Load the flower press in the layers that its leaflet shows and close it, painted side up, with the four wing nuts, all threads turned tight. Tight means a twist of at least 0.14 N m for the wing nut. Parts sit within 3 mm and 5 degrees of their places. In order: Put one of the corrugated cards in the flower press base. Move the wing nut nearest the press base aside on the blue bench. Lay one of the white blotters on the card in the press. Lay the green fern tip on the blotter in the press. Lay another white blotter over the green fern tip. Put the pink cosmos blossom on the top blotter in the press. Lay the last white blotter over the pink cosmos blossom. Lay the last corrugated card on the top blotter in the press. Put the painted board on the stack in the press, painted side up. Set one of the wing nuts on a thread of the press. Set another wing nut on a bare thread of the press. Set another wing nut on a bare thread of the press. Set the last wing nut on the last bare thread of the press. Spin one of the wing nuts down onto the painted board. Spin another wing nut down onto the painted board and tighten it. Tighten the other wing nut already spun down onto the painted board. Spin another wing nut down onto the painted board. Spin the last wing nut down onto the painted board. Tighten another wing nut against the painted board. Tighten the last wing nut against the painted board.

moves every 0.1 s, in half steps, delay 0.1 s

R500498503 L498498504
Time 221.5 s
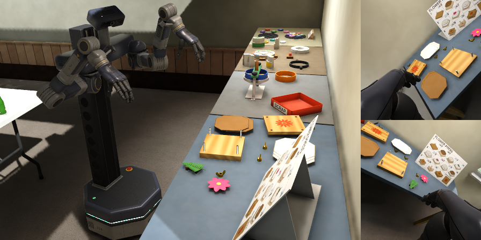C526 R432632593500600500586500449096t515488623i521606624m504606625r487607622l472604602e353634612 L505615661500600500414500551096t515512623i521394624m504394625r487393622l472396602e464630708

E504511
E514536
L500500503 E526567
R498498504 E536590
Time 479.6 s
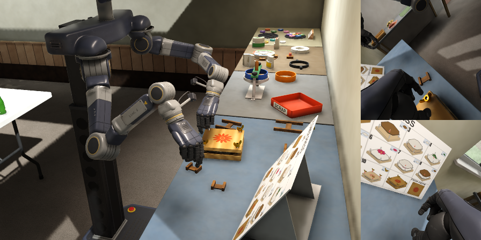C526 R502650492500600500565500424017t514525624i515570626m507544574r490540566l478539560e425649520 L518668585500600500549499587017t515476624i515430625m506457574r490460566l479461560e521616682

L581504565e493500530
L570520557e494506519
L541532535
L518530515
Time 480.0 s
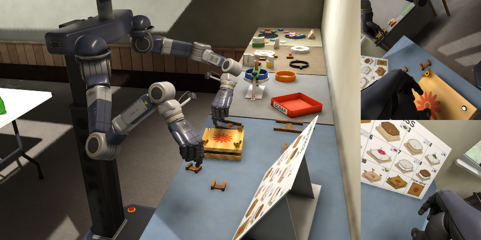C526 R502650492500600500565500424017t514525624i515570626m507544574r490540566l478539560e425649520 L535668598500600500549500587017t515476624i515430625m506457574r490460566l479461560e519616689

L504518505
hold
hold
hold
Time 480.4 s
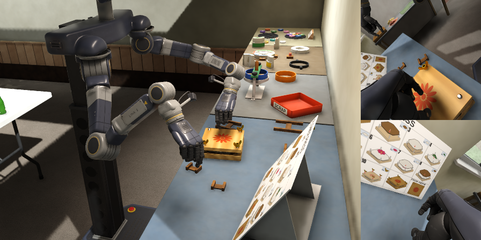C526 R502650492500600500565500424017t514525624i515570626m507544574r490540566l478539560e425649520 L537673600500600500549500587017t515476624i515430625m506457574r490460566l479461560e518618689

hold
L498498501
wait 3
B500502495
B501507484
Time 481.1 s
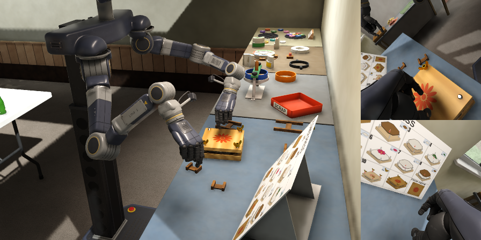C526 R502650492500600500565500424017t514525624i515570626m507544574r490540566l478539560e425649520 L537673600500600500549499587017t515476624i515430625m506457574r490460566l479461560e519618689

B502513470
L499500503 B504519456
B505524445
B506528436
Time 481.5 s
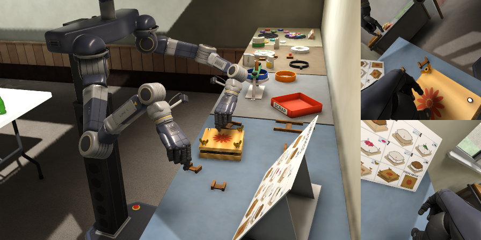C526 R490650489500600500557500418017t514525624i515570626m507544574r490540566l478539560e419649524 L536673592500600500558499582017t515476624i515430625m506457574r490460566l479461560e526618685

B506531430
B507532427
B507531427
B506529431
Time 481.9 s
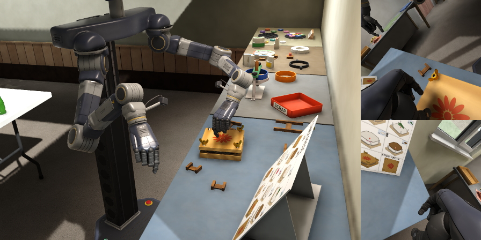C526 R467650488500600500538500408017t514525624i515570626m507544574r490540566l478539560e405649536 L534673579500600500574499568017t515476624i515430625m506457574r490460566l479461560e543618672

B505527437
B505523446
B504518457
B502513471
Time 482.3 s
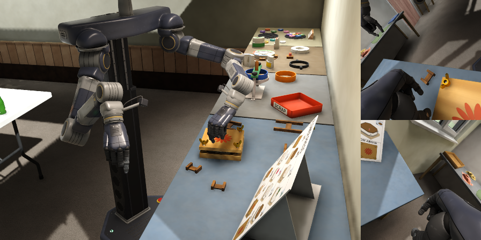C526 R447650490500600500521500402017t514525624i515570626m507544574r490540566l478539560e394649550 L529673567500600500585499553017t515476624i515430625m506457574r490460566l479461560e555618656

B501507485
hold
hold
hold
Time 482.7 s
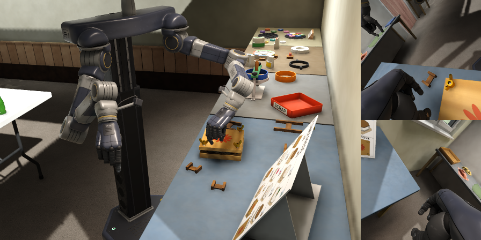C526 R443650491500600500517500401017t514525624i515570626m507544574r490540566l478539560e391649554 L528673565501600500587499550017t515476624i515430625m506457574r490460566l479461560e558618651

hold
hold
L503496505500498500500
L515484510500492500500
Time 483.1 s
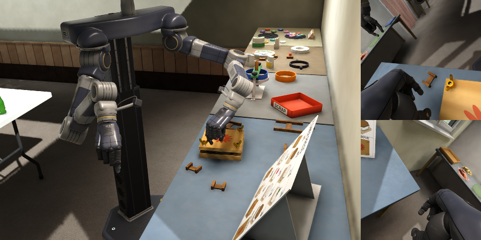C526 R443650491500600500517500401017t514525624i515570626m507544574r490540566l478539560e391649554 L528673565501600500587499550017t515476624i515430625m506457574r490460566l479461560e558618651

L531472519500480500500
L558474534500464500500
L582482546499452502500e515492581
L592488552499446502500e510492587
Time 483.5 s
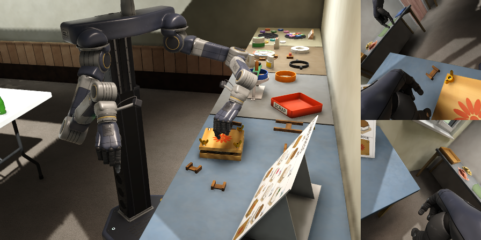C526 R443650491500600500517500401017t514525624i515570626m507544574r490540566l478539560e391649554 L537668570500600501575499566017t515476624i515430625m506457574r490460566l479461560e560617659

L592492552500446500500e504494582
L591494551500446500500e499496575
L590494548500444500500e496492570
L590496548500444500500e492492562
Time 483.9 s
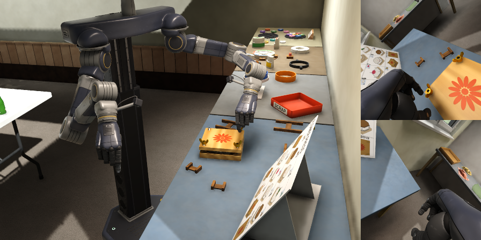C526 R443650491500600500517500401017t514525624i515570626m507544574r490540566l478539560e391649554 L558667581500600500542500591017t515476624i515430625m506457574r490460566l479461560e562616678

L591498551500446500500e490492558
L591500551500446500500e491492548
L592500549500446500500e492490540
L592500549498444499500e493488533
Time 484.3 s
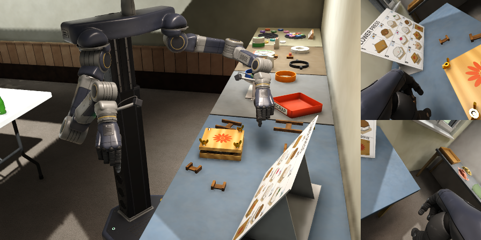C526 R443650491500600500517500401017t514525624i515570626m507544574r490540566l478539560e391649554 L578666591499600500501500600017t515476624i515430625m506457574r490460566l479461560e560614691

L592502549498444499500e494490526
L589504550500446500500e495488522
L589506550500446500500e499488510
L590508548501444498500e499490507
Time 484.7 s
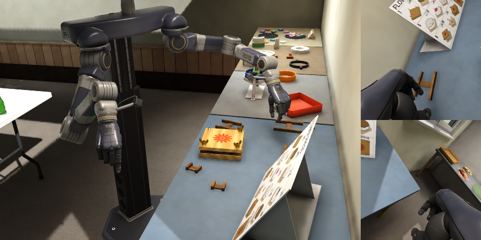C526 R443650491500600500517500401017t514525624i515570626m507544574r490540566l478539560e391649554 L598667602499600499461501592017t515476624i515430625m506457574r490460566l479461560e558611698

L590510548501444498500e503492497
L590512548500446500500e504492493
L590512548500446500500
L588514548500446500500
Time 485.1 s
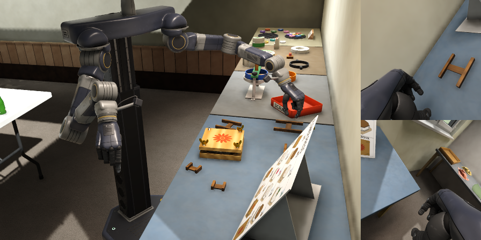C526 R443650491500600500517500401017t514525624i515570626m507544574r490540566l478539560e391649554 L619670612499600499427500568017t515476624i515430625m506457574r490460566l479461560e558609698

L588518548500446497500
L586524547500446497500e512504458
L583530544500448500500e515500445
L567546536500458500500
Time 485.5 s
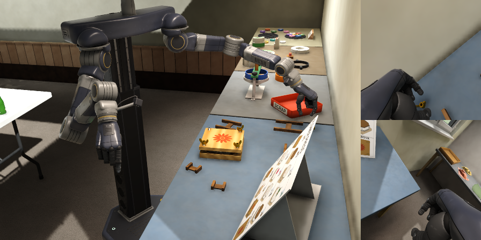C526 R443650491500600500517500401017t514525624i515570626m507544574r490540566l478539560e391649554 L638675623500600498406501533017t515476624i515430625m506457574r490460566l479461560e560610692

L546560523501472498500
L521558512501486498500
L503542503
L497520500
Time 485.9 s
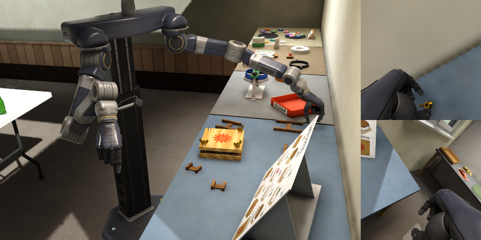C526 R443650491500600500517500401017t514525624i515570626m507544574r490540566l478539560e391649554 L647687627500600499401500516017t515476624i515430625m506457574r490460566l479461560e561615681

hold
hold
hold
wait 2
L494498500
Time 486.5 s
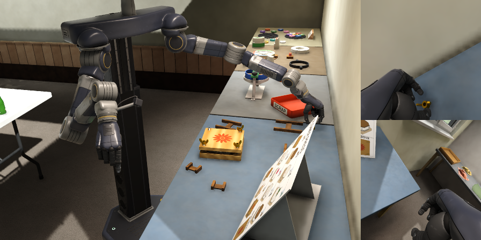C526 R443650491500600500517500401017t514525624i515570626m507544574r490540566l478539560e391649554 L647688627500600499401501516017t515476624i515430625m506457574r490460566l479461560e561616680

hold
L496498499
L497498500
hold
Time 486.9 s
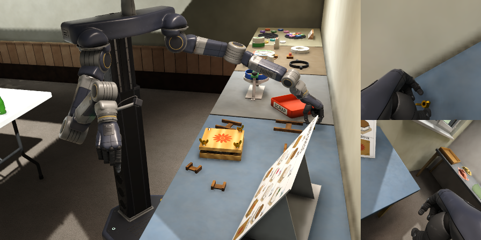C526 R443650491500600500517500401017t514525624i515570626m507544574r490540566l478539560e391649554 L647688627501600499401501516017t515476624i515430625m506457574r490460566l479461560e561616680

hold
L505514512500498500500
L512532523
L509536518502500501500
L504528508
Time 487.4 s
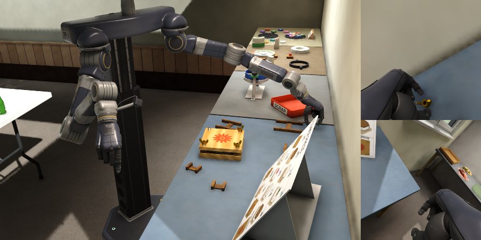C526 R443650491500600500517500401017t514525624i515570626m507544574r490540566l478539560e391649554 L648692629500600499401500515017t515476624i515430625m506457574r490460566l479461560e561618679

L500514503
hold
hold
Lt500495500i500504500
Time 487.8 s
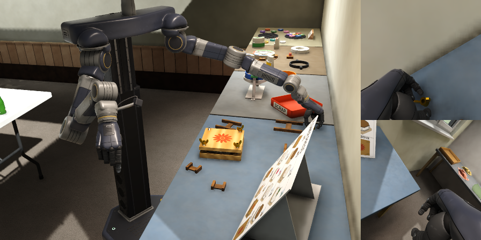C526 R443650491500600500517500401017t514525624i515570626m507544574r490540566l478539560e391649554 L649696630500600500401500515017t515476624i515431625m506457574r490460566l479461560e560620676

hold
Lt500495500i500505500
Lt499495500i500505500
Li500505500
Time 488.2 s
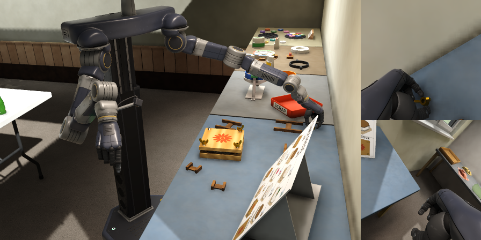C526 R443650491500600500517500401017t514525624i515570626m507544574r490540566l478539560e391649554 L649696630500600500401500515010t515471625i515435625m506457574r490460566l479461560e560620676

Lt500496500i501505500
Lt500495500i500505500
Lt500495500i500505500
Lt500496499i500504499r500500499
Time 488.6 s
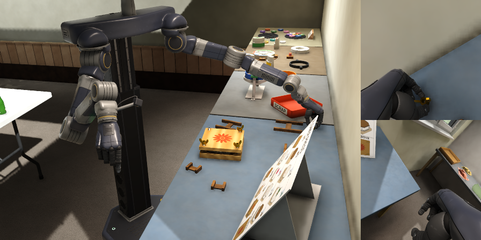C526 R443650491500600500517500401017t514525624i515570626m507544574r490540566l478539560e391649554 L649696630500600500401500515004t515467625i515439626m506457574r490460566l479461560e560620676

Lt501491497i501509497m500500498r500500497l500499498
Lt502486495i503514495m500500497l500500497
Lt502486495m500500497r500500497l501500497
L497494500t502484495i503515495m500500497r500500497l501500497
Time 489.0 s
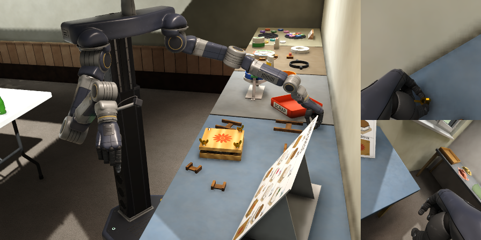C526 R443650491500600500517500401017t514525624i515570626m507544574r490540566l478539560e391649554 L649696630500600500401500515002t515466624i516440626m506457572r490460564l479461557e560620676

L497468500m500500497
L494440500t502485495m500500497r500500497l500500498e506468526
L469424500500504500500m500500497r500500497l500500498e505458556
L437426497500510500500e496458578
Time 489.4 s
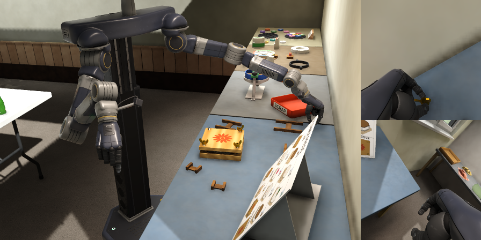C526 R443650491500600500517500401017t514525624i515570626m507544574r490540566l478539560e391649554 L648688630500600500401500516002t515466624i517440626m506457569r491460561l479461555e561617679

L412440496500516500500m500500497r499499497l500499498e487468583
L397458494500518500500e479476580
L390470493500518500500m500500497l500499498e478486566
L387476491499520502500e476490559
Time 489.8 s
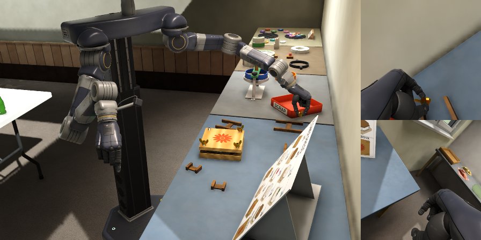C526 R443650491500600500517500401017t514525624i515570626m507544574r490540566l478539560e391649554 L629676629501600500404501527002t515465624i517440626m506456566r490459558l479460552e558609697

L388478489499520502500m500499498r500499499l500499499e477492549
L389482492502520501500e478494542
L387484491502520501500e479494537
L387488491499520502500t503486495m500499499r500499499l500499500e479496534
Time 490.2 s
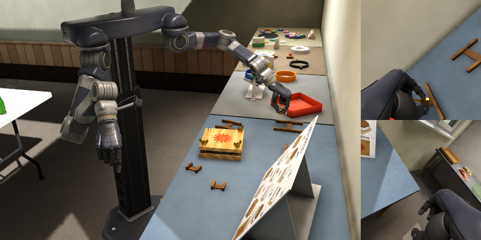C526 R443650491500600500517500401017t514525624i515570626m507544574r490540566l478539560e391649554 L605672627501600500409501540002t515465624i517440626m506456563r490458557l478459551e553607710

L387490491499520502500e480498530
L388490489500520500500e483500523
L387494491502520501500e487504515
L389496492502520501500e488508514
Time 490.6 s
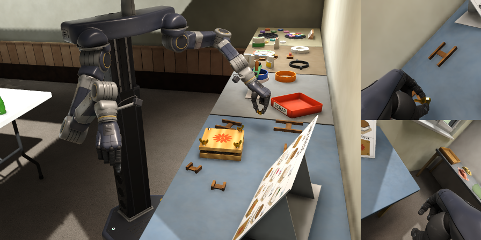C526 R443650491500600500517500401017t514525624i515570626m507544574r490540566l478539560e391649554 L581670625501600500415501553003t516466624i517440626m506455563r490458556l478458551e548607717

L389498492500520500500e491512508
L390500490499520502500e494514500
L389502492500518503500e500518494
L389504492502518501500e505526488
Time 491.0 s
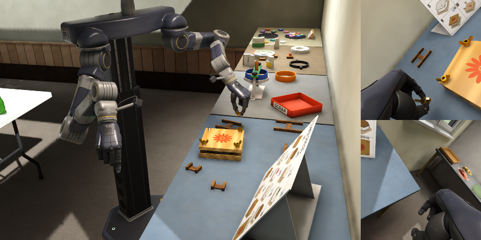C526 R443650491500600500517500401017t514525624i515570626m507544574r490540566l478539560e391649554 L557670623501600500424501565003t516466624i517440626m506455563r490458556l478458551e546610719

L389506492500520500500e507530480
L390508490500520500500
L394510492500520500500
L403514494500518500500
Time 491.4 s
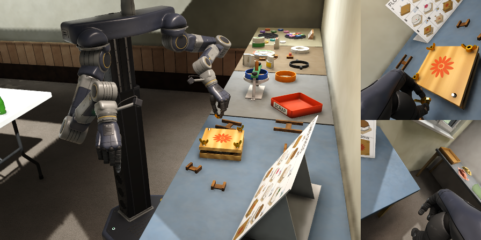C526 R443650491500600500517500401017t514525624i515570626m507544574r490540566l478539560e391649554 L533671620501600499434501576003t516466624i517440626m506455563r490458556l478458551e547617715

L432520497502512501500
L464524499
L487518500
hold
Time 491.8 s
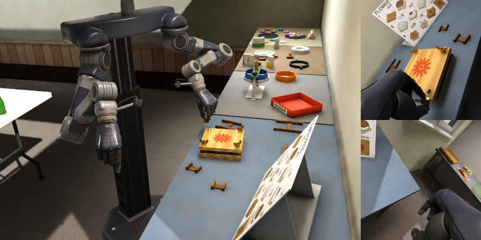C526 R443650491500600500517500401017t514525624i515570626m507544574r490540566l478539560e391649554 L521676619501600500440500580003t516466624i517440626m506455563r490458556l478458551e548625708

hold
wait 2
L500500503
hold
L500500503
